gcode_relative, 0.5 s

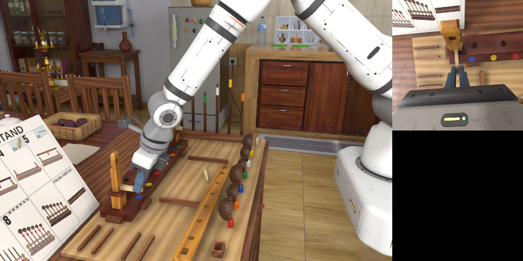R 674 92 107, 36 -3 -93, -8 -100 0, 8. Base. Camera 393 785 542, 17 -92 -36, -98 -18 -1

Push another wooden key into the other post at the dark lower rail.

G91 G1 X32.0 Y-3.5 Z0.7 A0.0 B0.0 C0.0 S22.7
